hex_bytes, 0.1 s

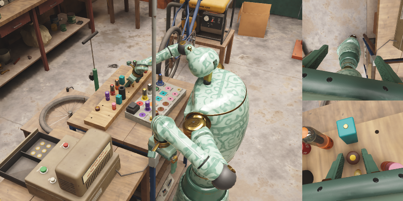R -161 1336 1805, -49 84 23, 43 1 90, 42. L 41 1056 882, 0 100 1, -72 0 69, 110. Base. Camera 1390, 0 64 77, 100 0 0

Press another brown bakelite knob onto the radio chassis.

8008008008008008009EF800800800800800800000800800800
